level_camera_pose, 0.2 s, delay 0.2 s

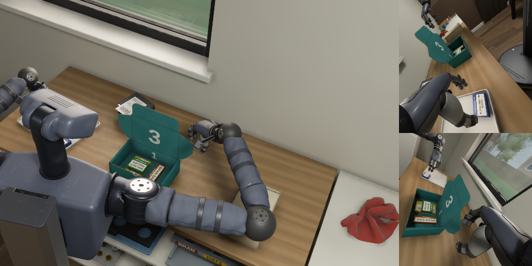R 88 1153 1121, -11 98 18, -51 -21 83, 45, tips 15 17 124, 24 77 125, 6 77 125, -10 40 66, -21 39 59. L -453 1278 1300, -1 100 0, -95 0 31, 73, tips 15 -4 124, 24 -91 125, 6 -91 125, -10 -41 66, -21 -39 59. Base. Camera 2160, 6 70 71, 100 -8 0
R522788530489598518449479583045t500500500i500500500m500500500r500500500l500500500 L387820575499600500405500531073t500500500i500500500m500500500r500500500l500500500 B500500500

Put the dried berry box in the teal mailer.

Rl501500500 L387820575500600500405500470066t500496500i500504500m500504500r500500499l500501500
